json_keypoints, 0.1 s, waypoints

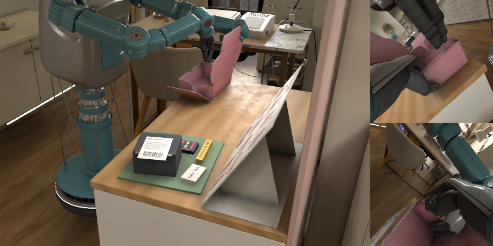R 531 102 917, 0 0 -100, -2 100 0, 0, tips 15 42 123, 22 52 125, 4 51 125. L 613 105 844, -1 -12 -99, 10 99 -12, 6, tips 18 -34 124, 21 -55 125, 4 -55 125. Base. Camera 1072 -1476 1486, -33 82 -47, 93 38 1
{"right": {"points": [531.0, 101.6, 1036.6, 531.4, 91.7, 916.6, 531.0, 111.7, 916.7], "thumb": [14.7, 41.7, 123.3], "index": [21.6, 52.2, 124.8], "middle": [3.9, 51.2, 124.6]}, "left": {"points": [614.3, 119.3, 963.2, 614.0, 117.8, 842.5, 611.4, 92.1, 845.6], "thumb": [18.3, -34.1, 123.8], "index": [21.4, -55.3, 125.4], "middle": [3.5, -55.1, 124.8]}, "base": [0.0, 0.0, 0.000]}

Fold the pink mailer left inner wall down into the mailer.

{"right": {"points": [530.4, 102.8, 1034.5, 530.7, 92.9, 914.5, 530.7, 112.9, 914.5], "thumb": [14.7, 44.2, 123.3], "index": [20.8, 50.5, 124.5], "middle": [4.5, 49.6, 123.7]}, "left": {"points": [613.9, 119.1, 962.3, 613.2, 114.7, 842.0, 611.3, 94.9, 844.4], "thumb": [19.0, -39.1, 122.1], "index": [21.0, -52.8, 124.9], "middle": [3.7, -53.2, 124.1]}, "base": [0.1, 0.0, 0.000]}
